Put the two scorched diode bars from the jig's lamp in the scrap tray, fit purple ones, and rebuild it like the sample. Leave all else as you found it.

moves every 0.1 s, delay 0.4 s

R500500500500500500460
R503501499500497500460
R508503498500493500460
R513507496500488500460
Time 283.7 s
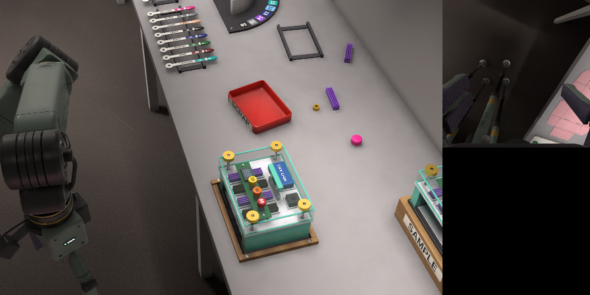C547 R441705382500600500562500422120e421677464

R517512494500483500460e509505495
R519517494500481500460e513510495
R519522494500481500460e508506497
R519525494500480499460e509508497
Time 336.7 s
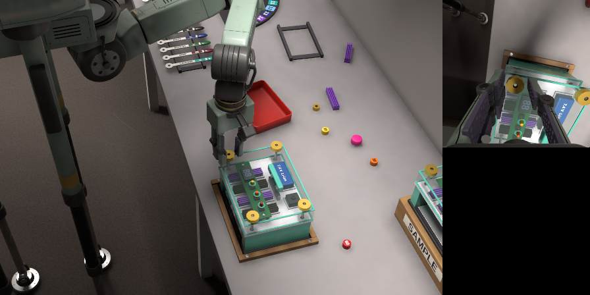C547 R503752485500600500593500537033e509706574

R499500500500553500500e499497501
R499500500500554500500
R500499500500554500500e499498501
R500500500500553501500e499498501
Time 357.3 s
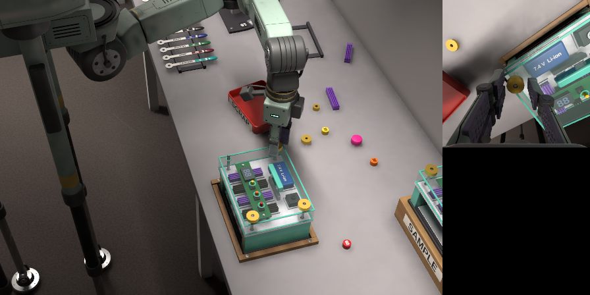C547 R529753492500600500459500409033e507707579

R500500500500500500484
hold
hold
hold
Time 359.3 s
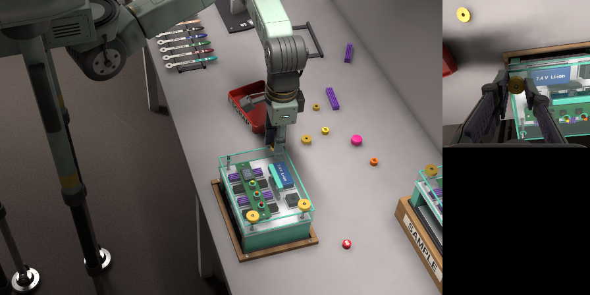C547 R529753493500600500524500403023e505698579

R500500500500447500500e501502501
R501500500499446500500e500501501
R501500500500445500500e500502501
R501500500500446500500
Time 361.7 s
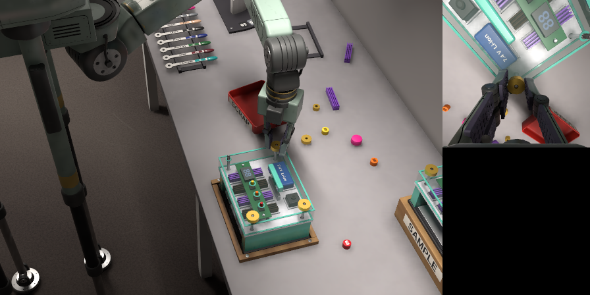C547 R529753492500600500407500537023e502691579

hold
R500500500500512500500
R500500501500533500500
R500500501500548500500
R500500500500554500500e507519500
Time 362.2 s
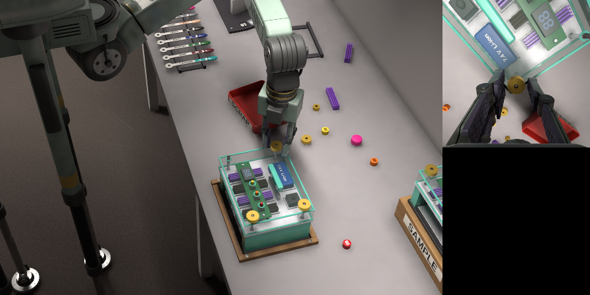C547 R529753493500600500407500537033e502691579

R500500499501553500500
R500500500500553500500
R500500500500553500500
R501500500500553500500
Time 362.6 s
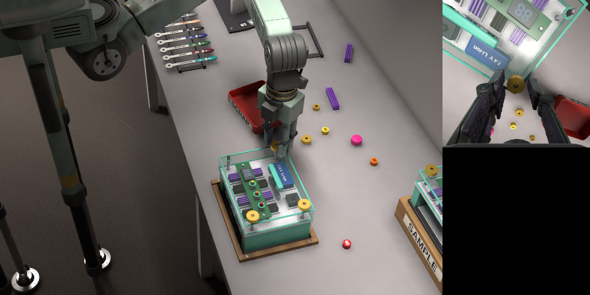C547 R529753493500600499430500572033e503695580

R501500499500554500500e506518498
R500500500500553500500
R500500500500554500500e500499500
R500500500500554500500
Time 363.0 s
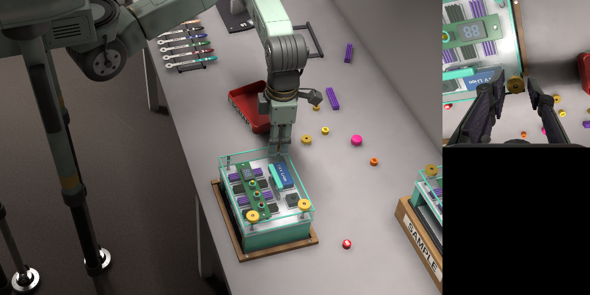C547 R529752493500600500501500600033e506702580

R500500500500554500500e500500500
R500501499500554500500e499495499
R501500500500554500500
R500499500500552500500
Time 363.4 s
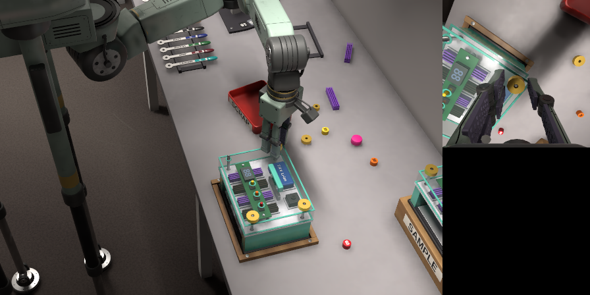C547 R529753493500600500572501569033e507706579

R500500499500552500500e500498499
R500501499500554500500e499494499
R500500500500553500500
R500500500500554500500e501504500
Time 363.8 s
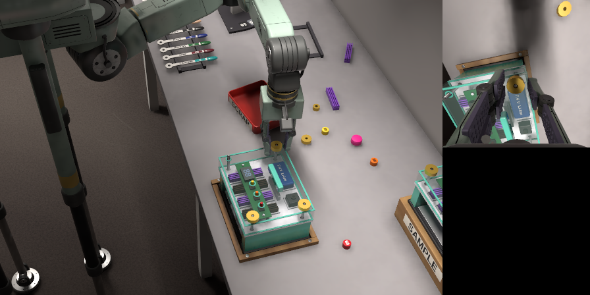C547 R529752492500600500600500496033e507706579

R500500500500554500500e499496500
R499500500500554500500
R499500500500553500500e500501500
R500500500500552500500e498494501
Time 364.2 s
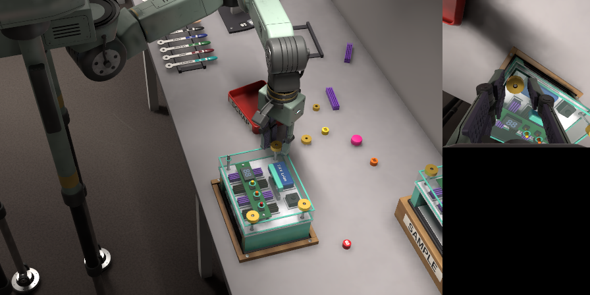C547 R529753492500600500568500427033e507706578

R500499500500553500500
R500499500500554500500
R500501500500542500500
R500501500500520500500
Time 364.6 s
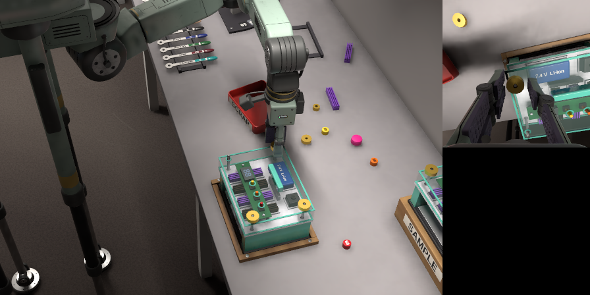C547 R529753492500600500495500400033e507706579

hold
hold
R500500500500500500484
hold
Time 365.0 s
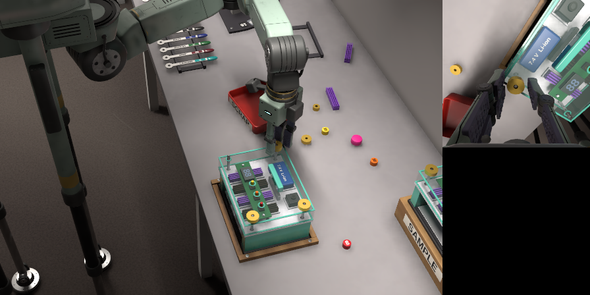C547 R529753492500600500430500428033e508708579

hold
hold
hold
hold
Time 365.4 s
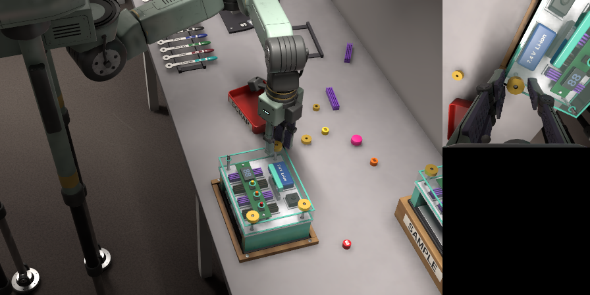C547 R529753492500600500427500432033e508709579

hold
R500500500500500500490
R500500500500488500500
R500500500500467500500
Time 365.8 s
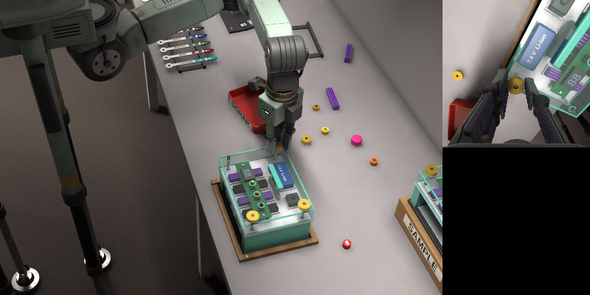C547 R529752492500600500427500432024e508709579

R500500500500451500500
R500500500500446501500
R500500500500447501500
R500500500500447500500
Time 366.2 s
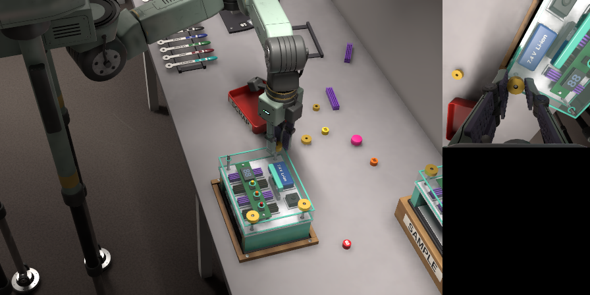C547 R529752492500600500431500427023e508708579

R500500500500446500500
R500500499500446500500
R500500499500445500500
R500500499500446500500e496488499
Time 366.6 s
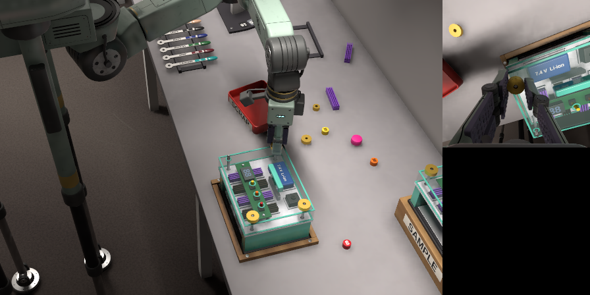C547 R529752492500600500499500400023e506703579

R500500499500447500500e499497500
R500500499500446500500
R500500499500445500500e500500500
R500500499499446500500e500502501
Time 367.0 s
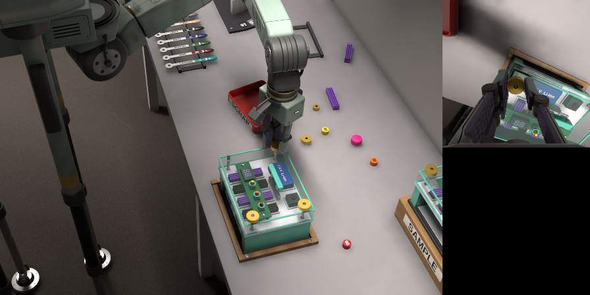C547 R529752493500600500572500430023e504696579

R500500499499446500500e500502501
R500500499500445500500e501503501
R501500499500446500500e500500500
R501500499500446500500e501504501
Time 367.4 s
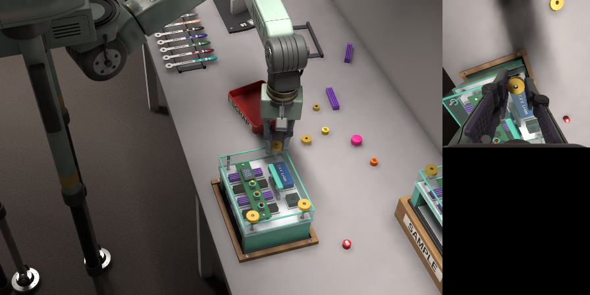C547 R529752493500600501600500503023e503694579

R501500499500446499500
R501500499500446499500e499498501
R501500499500447499500e501503501
R501500499500445499500e500499500
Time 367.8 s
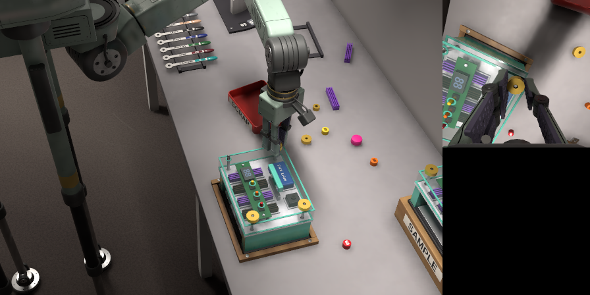C547 R529752493499600500568500573023e503694579

R501500499500446499500e501502500
R501500499500446499500e500500500
R501500499500446500500e501503500
R501500499500445500500e501501500
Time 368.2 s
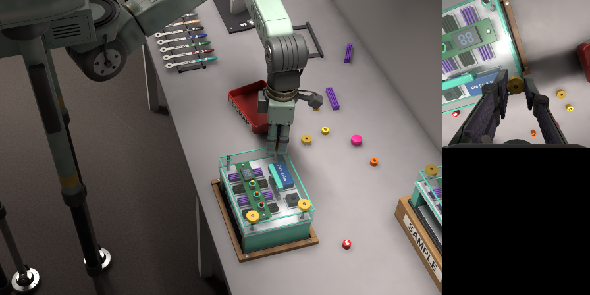C547 R529752493500600500495500600023e503694579

R501500499500458500500
R501500500500479500500
hold
hold
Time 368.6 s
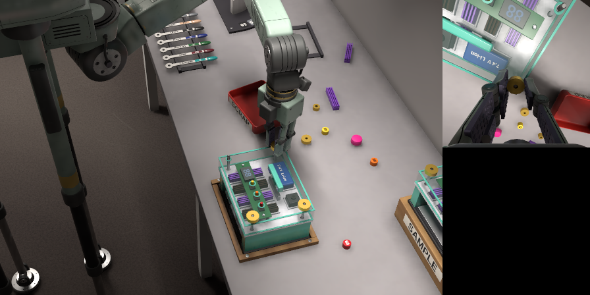C547 R529752493500600500424500565023e503694579

R501500500500500500510
hold
hold
hold
